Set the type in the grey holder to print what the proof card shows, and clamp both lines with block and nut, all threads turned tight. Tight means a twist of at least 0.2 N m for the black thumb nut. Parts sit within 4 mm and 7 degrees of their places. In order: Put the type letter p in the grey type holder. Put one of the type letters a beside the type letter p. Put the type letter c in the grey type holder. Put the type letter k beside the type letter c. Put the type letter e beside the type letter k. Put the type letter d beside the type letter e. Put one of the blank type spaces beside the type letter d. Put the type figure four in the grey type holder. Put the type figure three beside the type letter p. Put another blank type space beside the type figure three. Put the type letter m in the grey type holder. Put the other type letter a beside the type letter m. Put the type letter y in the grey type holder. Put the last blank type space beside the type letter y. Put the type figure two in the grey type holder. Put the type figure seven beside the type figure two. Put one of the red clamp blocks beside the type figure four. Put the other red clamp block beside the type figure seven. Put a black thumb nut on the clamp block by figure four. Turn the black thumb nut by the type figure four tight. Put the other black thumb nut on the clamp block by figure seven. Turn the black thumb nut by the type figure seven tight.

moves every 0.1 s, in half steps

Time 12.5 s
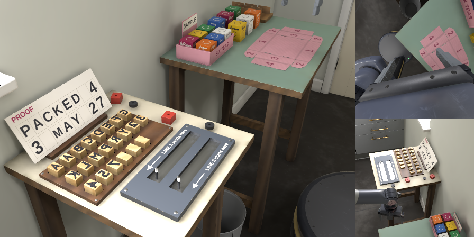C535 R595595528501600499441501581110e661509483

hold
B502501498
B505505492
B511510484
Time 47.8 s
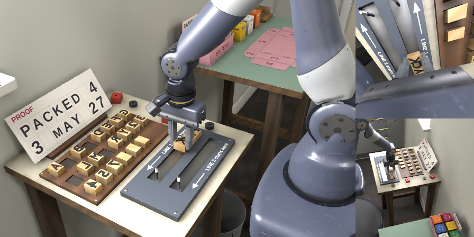C535 R501646424501600499414502550033e541515405

R500508502
R500504502
R504500501
R506502501
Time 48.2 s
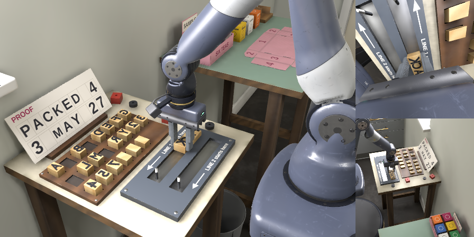C535 R501647424501600499414501550033e540516406

R504506501
R503510503
R502508502
hold
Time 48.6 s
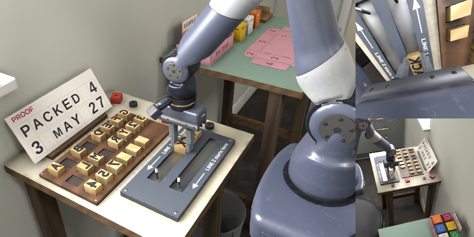C535 R501648425501600499414501551033e539517407

R502502502
hold
R502502502502500500511
hold
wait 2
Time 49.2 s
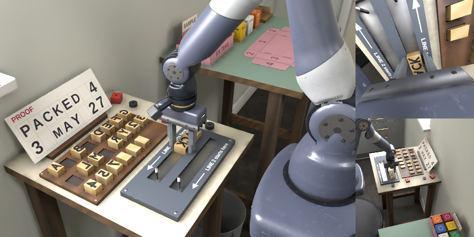C535 R501649425501600500414501551044e539517407

R502494500
R502476500
R498458502
R473462513
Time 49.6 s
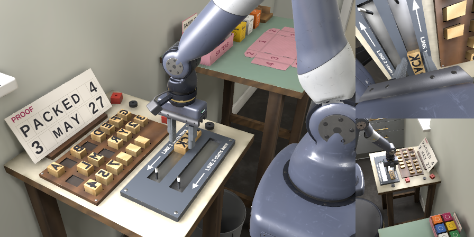C535 R501644425501600500414501551044e543515405

R444478523
R421492534
R408496540
R401498542
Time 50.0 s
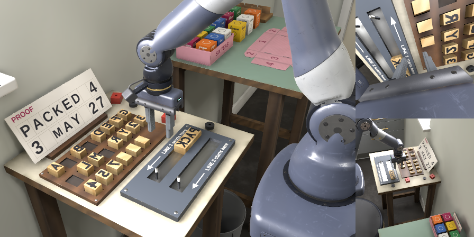C535 R485641432501600500414501551044e535519408

R399500542
R401500542
R403500543
R416504537
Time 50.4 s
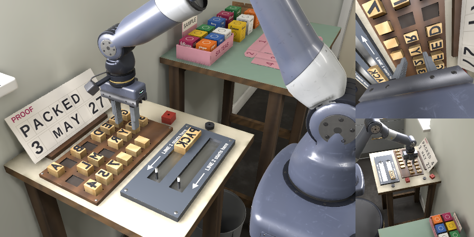C535 R462641441501600500414501550044e522529414

R430508530
R451508520
R473508513
R491504506
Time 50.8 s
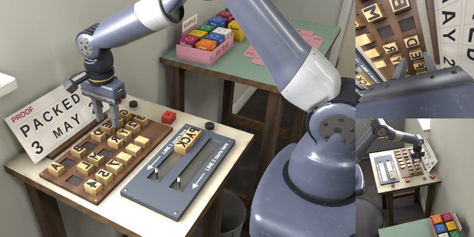C535 R451643446501600500414501550044e514537417

hold
hold
hold
hold
R500514498
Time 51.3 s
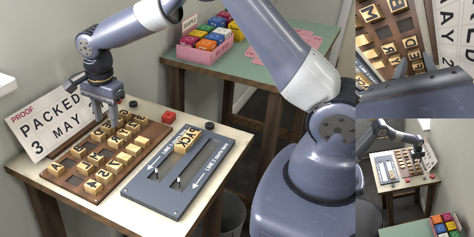C535 R450644446501600500414501550044e514538417

R500526498
R500524498
R502512500
R502504500
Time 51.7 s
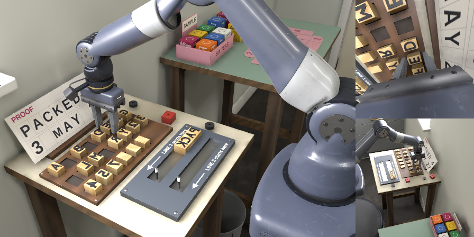C535 R450649446501600500414501550044e512540418

hold
R502498498500500500481
hold
R502498500
hold
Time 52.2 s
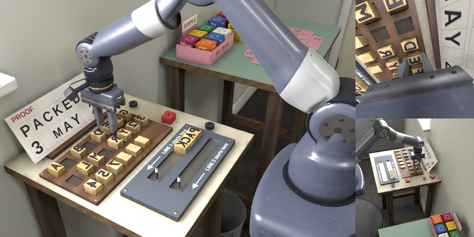C535 R450649446501600500414501550033e512540418

hold
hold
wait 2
R502474500
R507452497
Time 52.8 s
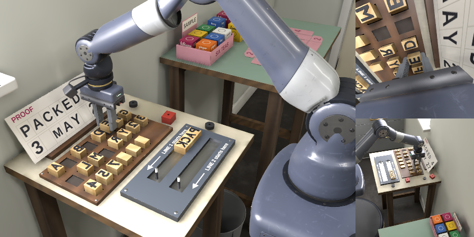C535 R450645446501600500414501550033e513539418

R528456485
R551474472
R572486458
R586494451
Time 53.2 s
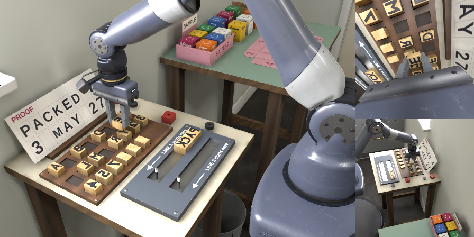C535 R462640439501600500414500551033e521530413

R593498448
R593498446
R593498446
R590500450
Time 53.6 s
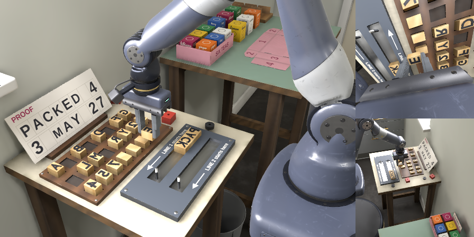C535 R483640427501600500414500551033e534519407

R581502454
R570504458
R553506470
R534510483
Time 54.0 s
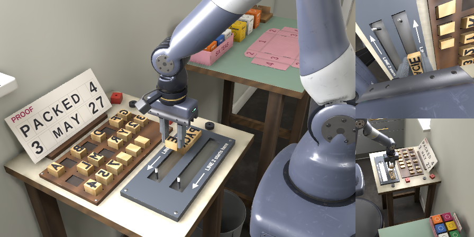C535 R496641419501600500414500550033e543514402

R516520491
R507526497
R502522502
R501514504
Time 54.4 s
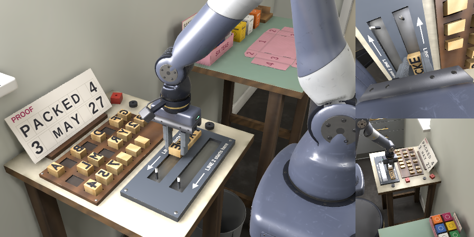C535 R498646419501600500414501551033e540516403

R499508504
R500504502
R504502501
R506502501
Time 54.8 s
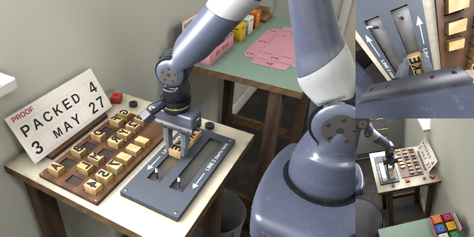C535 R498647419501600500414501551033e539516403

R505506503
R503510503
R502508502
hold
hold
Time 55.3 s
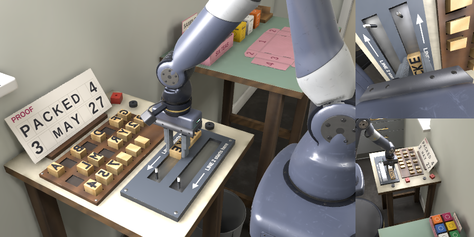C535 R498648420501600500414501551033e538517404

R502502500500500500511
hold
hold
hold
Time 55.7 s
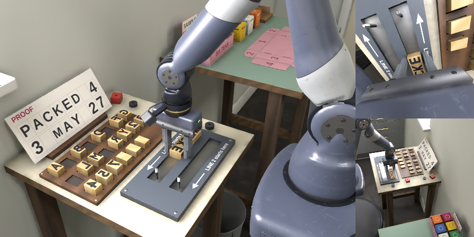C535 R498649420501600500414501551044e538517404

R500486502
R500464502
R489458504
R467472511
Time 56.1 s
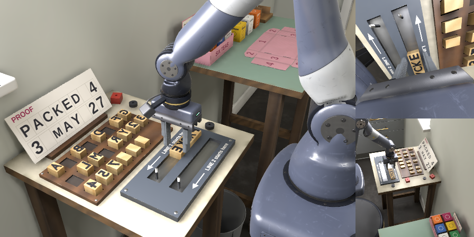C535 R498644420501600500414501551044e542515403

R442486520
R427494527
R418498530
R416500529
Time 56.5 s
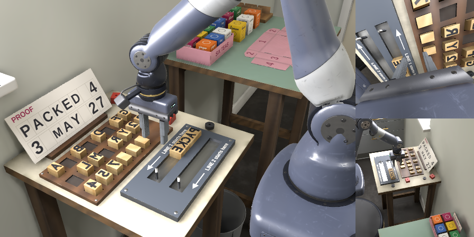C535 R482641425501600500414501551044e534519405

R416498531
R416498531
R416500531
R416500529
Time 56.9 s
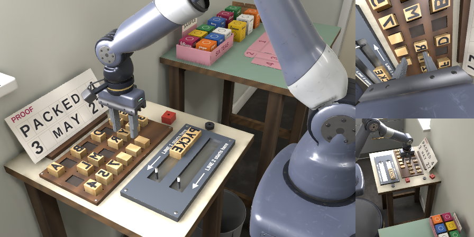C535 R463641432501600500414501551044e522527410

R423502527
R434506523
R451508518
R471508512
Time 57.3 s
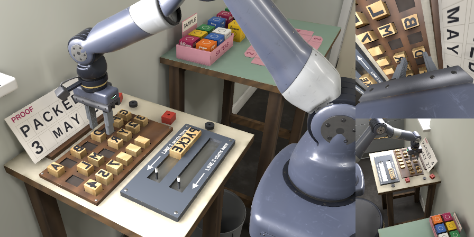C535 R448643437501600500414501551044e513537413

R485506505
R496502501
hold
hold
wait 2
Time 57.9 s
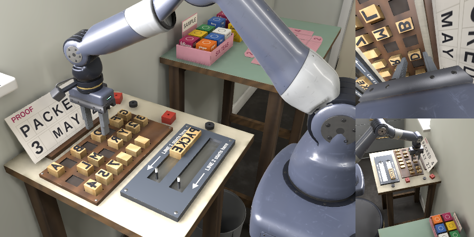C535 R445644438501600500414501551044e511539413

R502512500
R502526500
R502524500
R502512500
